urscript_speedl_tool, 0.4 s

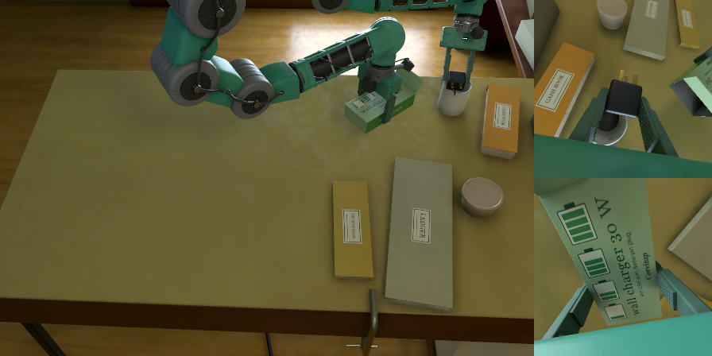R 263 1105 1092, 0 100 0, 59 0 -81, 86. L 490 1076 1164, -12 77 -63, -98 0 19, 46. Base. Camera 1213, -2 79 61, 100 2 0

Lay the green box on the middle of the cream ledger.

speedl(in_tool([-0.072, 0.179, 0.001, 0.01, 0.00, -0.40]), a=5) # right
rq_move(51) # right
speedl(in_tool([0.095, 0.033, 0.090, 0.00, 0.00, 0.00]), a=5) # left
rq_move(162) # left
set_base([0.001, 0.000, 0.001])
